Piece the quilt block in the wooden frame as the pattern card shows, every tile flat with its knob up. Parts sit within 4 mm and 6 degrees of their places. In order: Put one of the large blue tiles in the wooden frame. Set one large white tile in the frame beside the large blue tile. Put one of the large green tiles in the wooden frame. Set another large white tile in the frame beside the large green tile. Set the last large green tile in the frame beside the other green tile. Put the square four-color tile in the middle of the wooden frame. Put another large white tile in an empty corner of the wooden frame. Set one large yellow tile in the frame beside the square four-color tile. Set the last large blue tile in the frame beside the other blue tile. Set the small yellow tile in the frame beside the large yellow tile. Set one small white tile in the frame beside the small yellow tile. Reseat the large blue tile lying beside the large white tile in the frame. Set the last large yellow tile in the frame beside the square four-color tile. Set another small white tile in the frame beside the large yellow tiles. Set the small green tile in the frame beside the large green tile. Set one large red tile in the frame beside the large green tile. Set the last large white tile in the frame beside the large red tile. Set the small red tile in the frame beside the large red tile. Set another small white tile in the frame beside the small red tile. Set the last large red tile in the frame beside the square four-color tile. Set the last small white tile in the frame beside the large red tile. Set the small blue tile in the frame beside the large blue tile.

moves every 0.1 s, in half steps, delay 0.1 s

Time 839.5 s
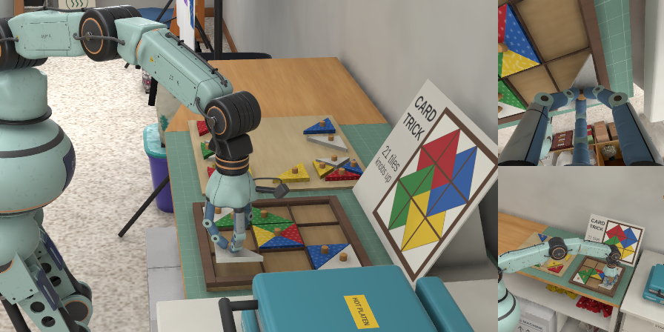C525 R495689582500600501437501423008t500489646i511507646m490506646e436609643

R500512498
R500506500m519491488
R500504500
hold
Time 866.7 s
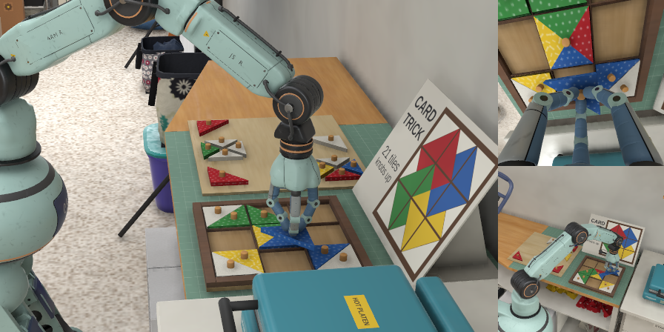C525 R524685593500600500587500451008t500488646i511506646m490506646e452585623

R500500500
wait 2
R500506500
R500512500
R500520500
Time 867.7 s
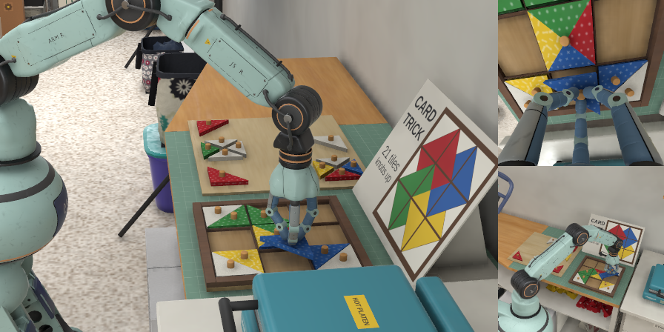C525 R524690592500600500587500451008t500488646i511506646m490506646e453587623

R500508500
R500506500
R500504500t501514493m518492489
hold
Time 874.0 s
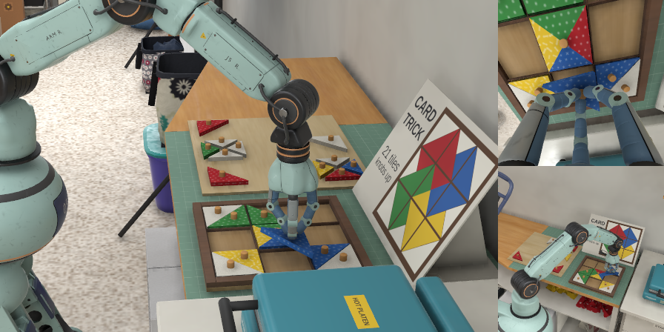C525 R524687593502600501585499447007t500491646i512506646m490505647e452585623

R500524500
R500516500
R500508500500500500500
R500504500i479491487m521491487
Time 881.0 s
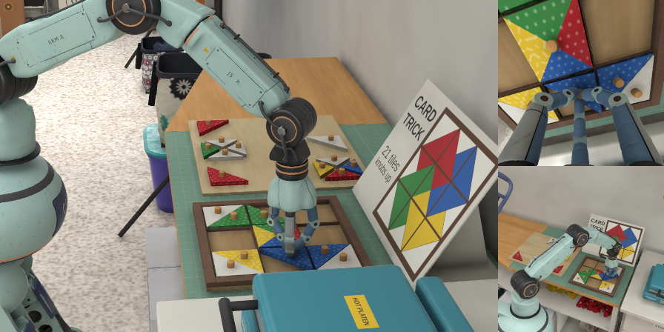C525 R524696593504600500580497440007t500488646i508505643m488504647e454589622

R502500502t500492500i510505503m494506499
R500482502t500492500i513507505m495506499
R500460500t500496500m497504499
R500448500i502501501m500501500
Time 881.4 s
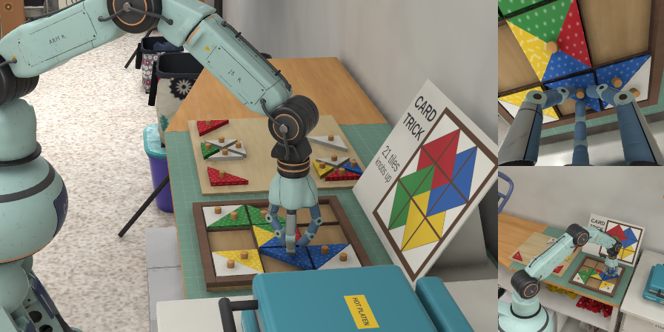C525 R524693593503600500580497440024t500480646i517510646m482509646e453588623

R500454500500500502500
R500466500500500504500i497498500
R500484498500500506500
R500500500
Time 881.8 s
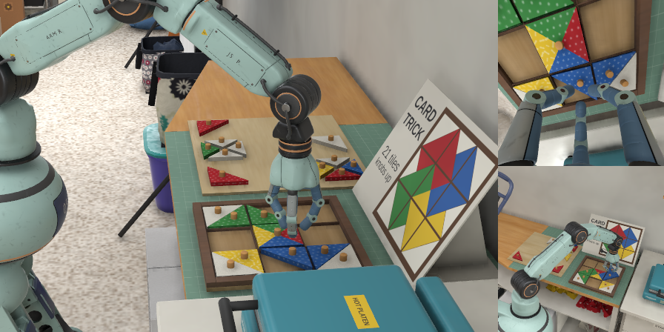C525 R524684593502600500580498440024t500480646i517510646m483510647e451584624

R500508500500500502500
R500508500500500502500
R500510500
R500510500
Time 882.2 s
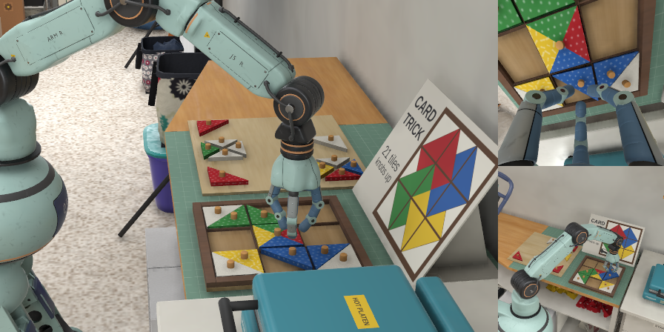C525 R524686593500600500580500440024t500480646i517510647m483510647e452585623

hold
R498504500
hold
R500502500
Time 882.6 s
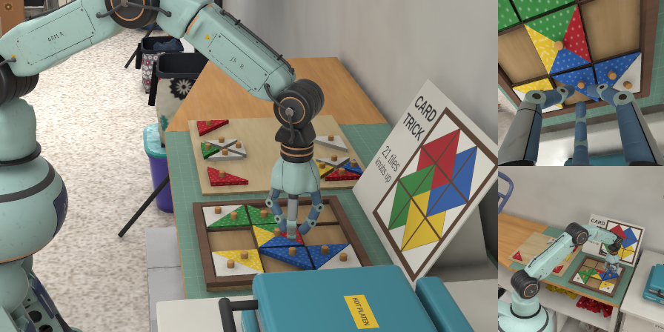C525 R524687593500600500580500440024t500480646i517510647m483510647e452586623

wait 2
R500502498496500498500
R500504498494500498500
R500510498492500498500
R500516498492500498500
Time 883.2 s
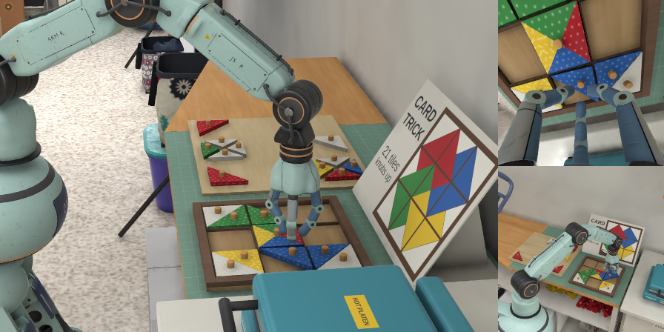C525 R524688593501600498580498440024t500480646i517510647m483510647e452586624

R500522498492500498500
R500526500
R500526500498500498500
R500526500
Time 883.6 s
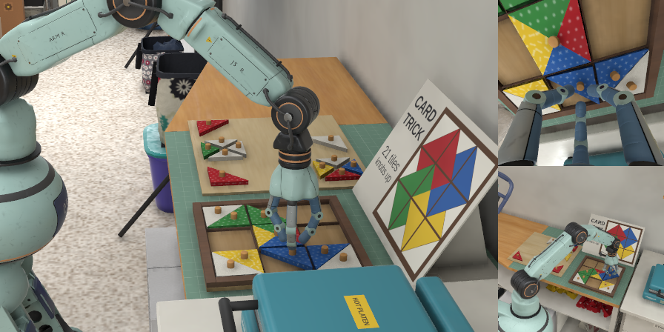C525 R524692592502600493580494440024t500480646i517510647m483510647e453586625

R500522500
R500516500
R500508500
hold
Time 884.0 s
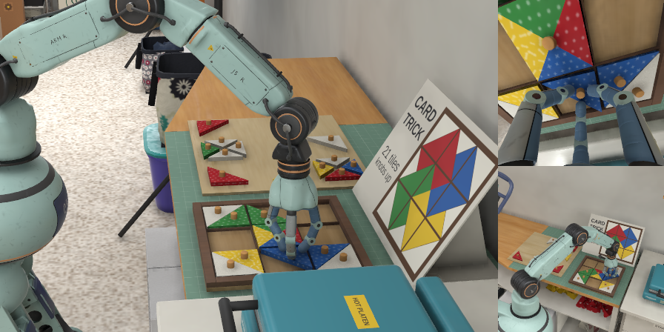C525 R524697592502600493580494440023t500480646i517510647m483510646e454588624

Rt500504500i496497500m504498500
hold
Ri496497500m504498500
Rt500504501i495497500m505498500
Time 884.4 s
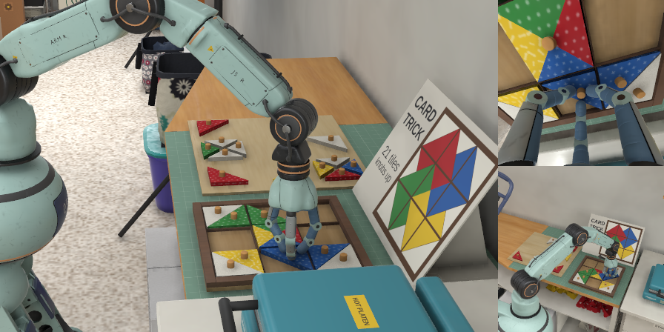C525 R524697592502600493580494440018t500483646i514508647m485508647e454589624

Rt500504501m504498500
Rt500504500i500500499m504497500
Rt500500499i500500499m505497500
Rt500499499
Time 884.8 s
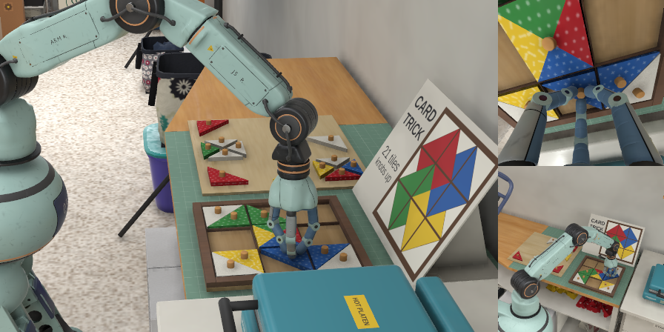C525 R524697592502600493580494440011t500486647i513507648m489506647e454588624

Rt500504499i494496498m504498498
Rt500510496i488493494m508495494
R500500500t500514494i484491491m512493491
R500490500t500512494
R500476500
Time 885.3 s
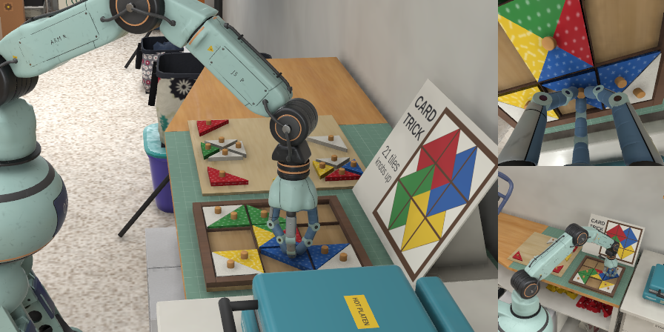C525 R524697592502600493580494440008t500487646i512507647m492505646e454589624

R500460500
R502452500502498502500
R500462502506498502500
R500476502508498502500
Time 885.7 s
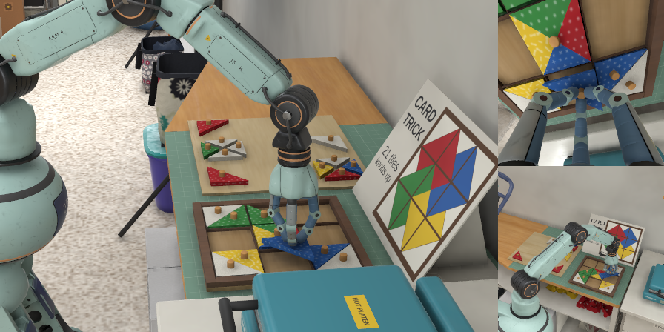C525 R524689592502600493580494440008t500488646i512507647m492505646e452585625

R502496502508498504500
R500514502506498504500i487490492
R500526502506498502500
R500526500
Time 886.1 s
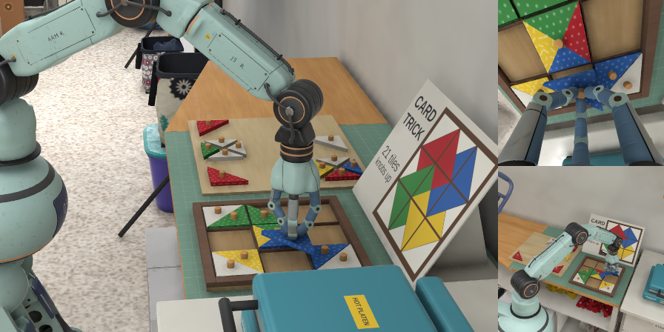C525 R524688593500600499581499441008t500487646i512507647m492505646e453586624

R500520500
R500512500
R500506500
R500504500
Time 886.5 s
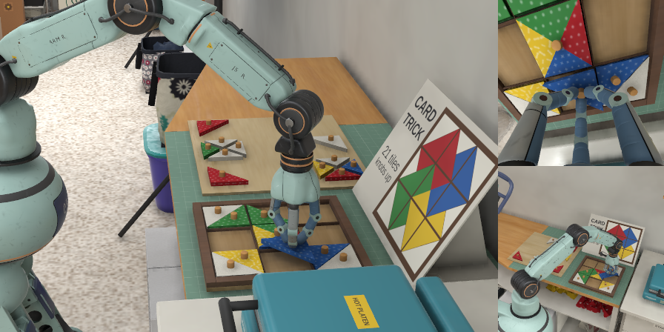C525 R524692593500600500581500442008t500487646i512507647m492505646e454589623

hold
hold
hold
R498502498500502500500
R498504494500506500500
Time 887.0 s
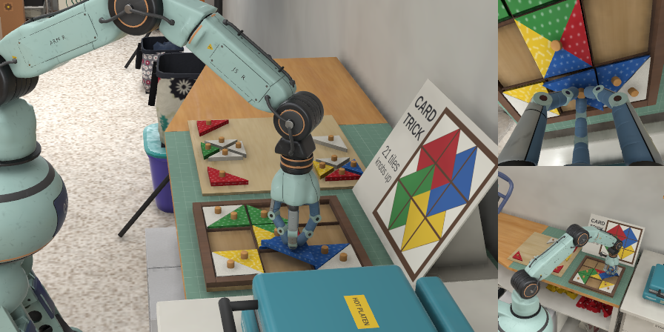C525 R524693593500600500581500442008t500487646i512507647m492505646e454589623

R498506494
R500506498
R500508500
R500512500
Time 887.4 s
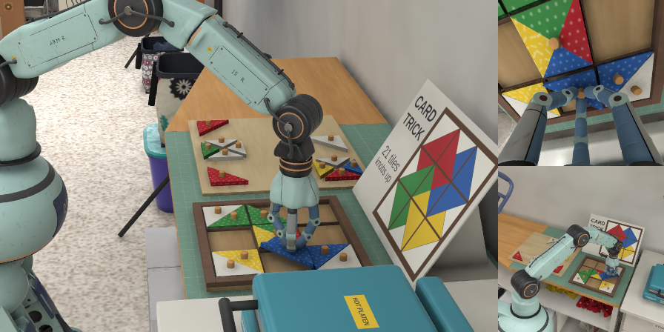C525 R524694592500600500580500439008t500487646i512507647m492505646e454589622

R500512500
R500512500
R502510502
R502508502
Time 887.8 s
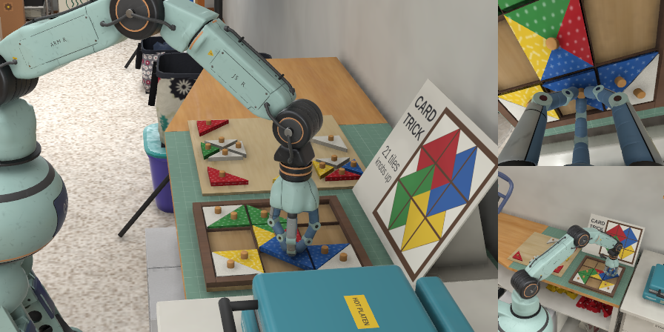C525 R524696592500600500580500439008t500487646i512507647m492505646e455591622

R500506502i487489492m510493494
R500504500t501512494i486489491m511493493
Rt501513493i484488489m513492491
Rt501515492i482487488m515491490
Rt500512494i486490491m512493492
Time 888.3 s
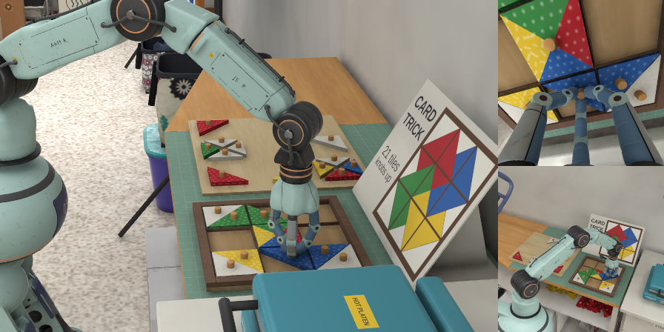C525 R524697592500600500580500439009t500487647i512507647m492505646e455591622

Rt500504498i495496498m504498498
R500502500t500499500i501501500m499501500
Rt500497500i503502500m497502500
R500500500t500495500i505502500m496502500
R500490500t500494500i505503500m492504501
R500480502i504502500m494504501
R500468504t500498500i501501500
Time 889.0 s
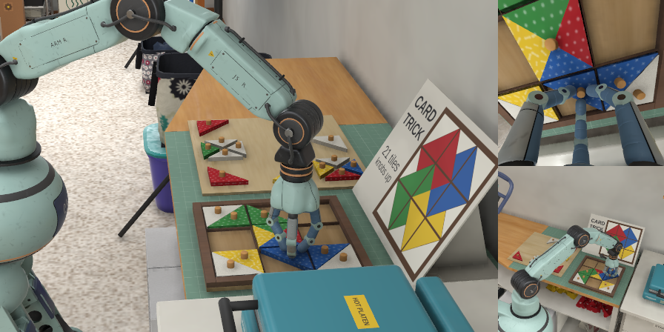C525 R524696592500600500580500439020t500481647i516509647m486508646e455591622

R502462512
R506466532
R511474554
R517486580
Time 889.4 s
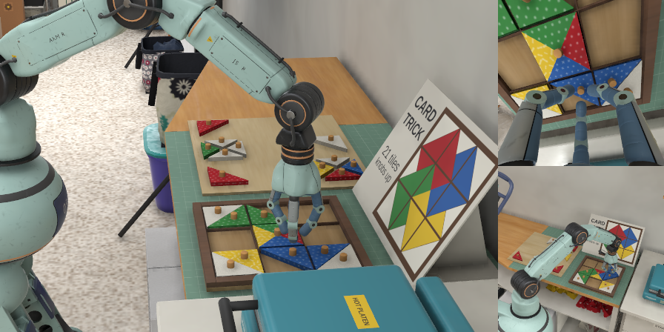C525 R525689597500600500580500439023t500480647i517510647m484510647e453587624

R519496600
R521500614
R524500618
R524500620
